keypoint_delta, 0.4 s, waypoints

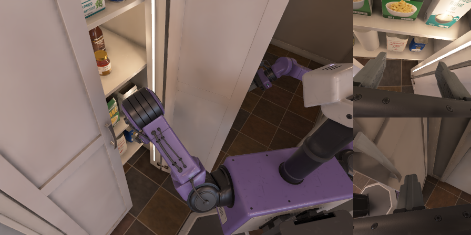R 386 754 784, -71 70 -8, -9 3 100, 0. L -101 902 617, -45 70 56, 68 -14 72, 88. Camera 1800, 6 78 62, 100 -8 0

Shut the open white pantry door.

R378519569517490438503489434 L474581373524532476510513488
